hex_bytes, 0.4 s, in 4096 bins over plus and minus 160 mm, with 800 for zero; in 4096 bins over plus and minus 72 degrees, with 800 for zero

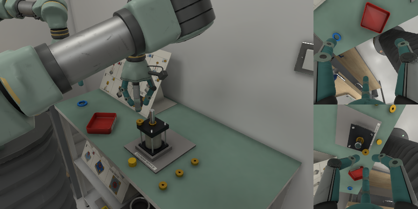R -68 368 641, -1 100 -1, -85 -1 -52, 35, tips 0 -25 147, 22 13 147, -22 13 147. L -343 343 820, 0 100 0, 70 0 -71, 142, tips 0 82 147, 71 -41 147, -71 -41 147. Base. Camera 566, -1 50 86, 100 3 0

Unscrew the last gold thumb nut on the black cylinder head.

80480085280280086DC4E8008008007EE7F98008127EC800800800800800800800000800800800800800800800800800800800800
